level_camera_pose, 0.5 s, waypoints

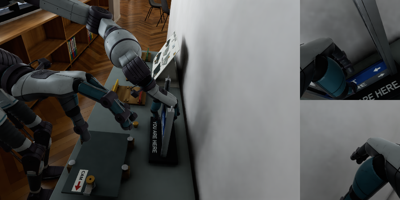R -76 274 279, 62 75 -24, 70 -67 -26, 119, tips 21 -14 152, 30 130 154, 6 130 155. L 98 542 607, 5 100 0, -100 5 4, 24, tips 21 -36 153, 30 -80 155, 5 -80 155. Base. Camera 663, 4 58 81, 100 -7 0
R481569320562575476570433474119t500500500i500500500m500500500 L524636402505600500400505504024t500500500i500500500m500500500 B500500500

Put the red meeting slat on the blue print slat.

L501631408521597491402522503024i500499500
